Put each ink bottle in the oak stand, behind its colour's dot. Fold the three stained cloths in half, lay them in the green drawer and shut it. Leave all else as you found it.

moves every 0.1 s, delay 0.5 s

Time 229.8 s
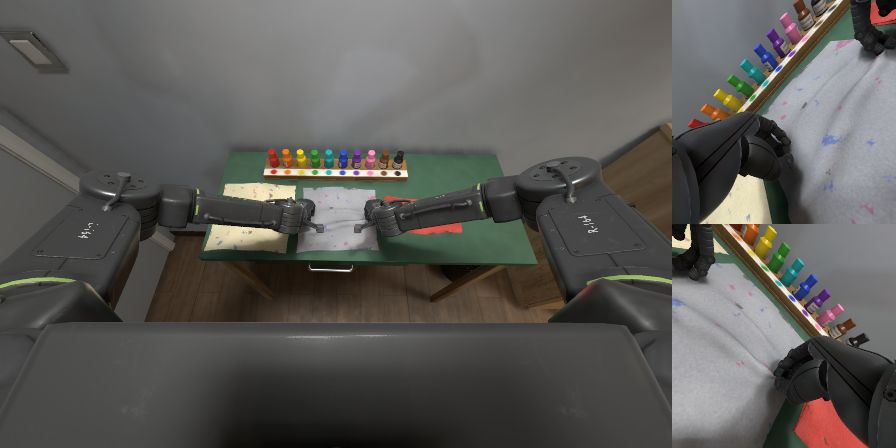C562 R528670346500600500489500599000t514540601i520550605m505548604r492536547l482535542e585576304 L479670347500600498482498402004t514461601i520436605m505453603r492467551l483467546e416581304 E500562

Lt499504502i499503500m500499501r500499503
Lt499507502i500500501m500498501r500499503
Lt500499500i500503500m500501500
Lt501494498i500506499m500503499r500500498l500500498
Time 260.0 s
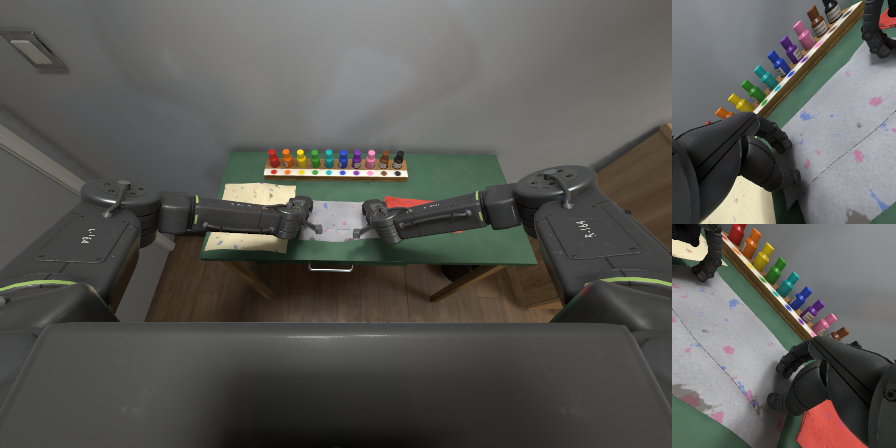C562 R526669348499599510488490599027t512519604i520560605m506559605r492534556l482533550e585579303 L478669351502599510485511402027t512480604i520441605m506440605r492466555l482468550e416583302 E500562

R502501495 L501501492
R502500495 L502501491
R503500494t501497501 L502501491t502505501
R502500494 L502501491
R502500494t500496501 L502501491t502506501
R502501494t499495501 L502501491t502507501
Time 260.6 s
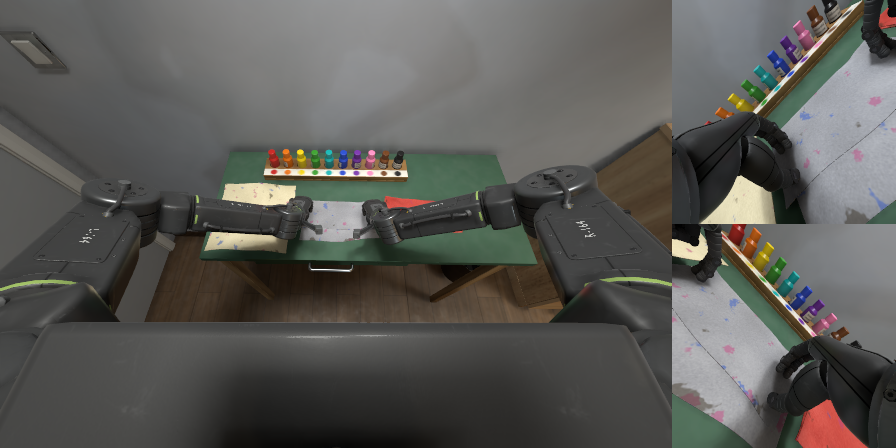C562 R526669347499599510488490599026t512520604i520560605m506559605r492534556l482533550e586579303 L478669350501599510485510402026t512479604i520441605m506440605r492466555l482468550e416584302 E500562

R502501494 L501501491
R502501494t499494501 L501501491t501507501
R502501494 L502501491t501507501
R502501494t499493501 L502501491t500508501
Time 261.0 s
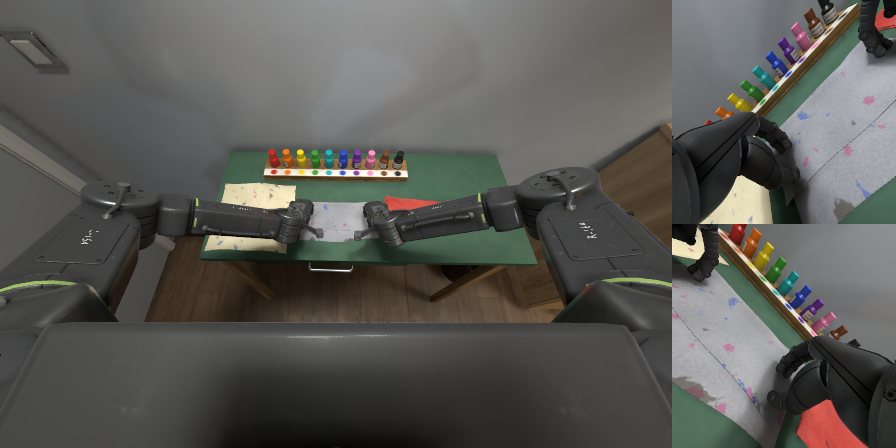C562 R527669345499599510488490599025t514521604i520560605m506559605r492534556l482533550e587579302 L478669348501599510485510402025t513478604i520441605m506440605r492466555l482468550e415584301 E500562

R503501494t498492501 L502501491t500508500
R503501494 L502501491
R503501494 L502502491
R502501493t498492500 L502501491e500500500
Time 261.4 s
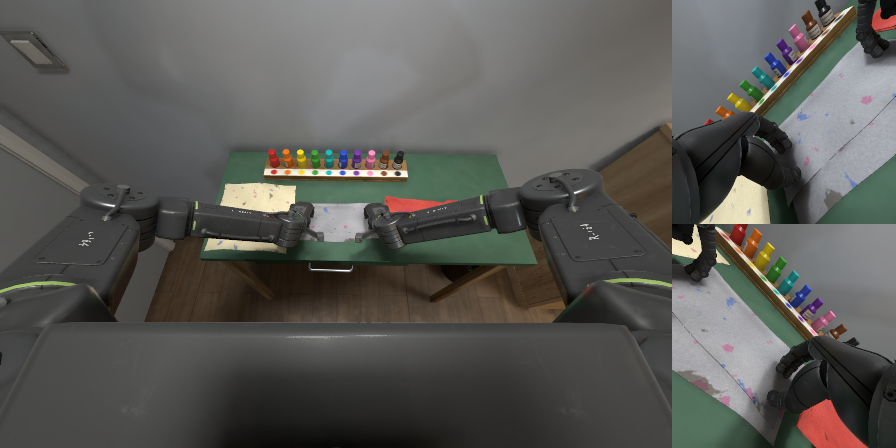C562 R528669344499599510488490599025t514521604i520560605m506559605r492534556l482533550e588579301 L479669345501599510485510402026t514479604i520441605m506440605r492466555l482468550e414585301 E500562

R502501493 L502501491t500505501e501500501
R502501494 L502501491
R502501495 L501501493
hold
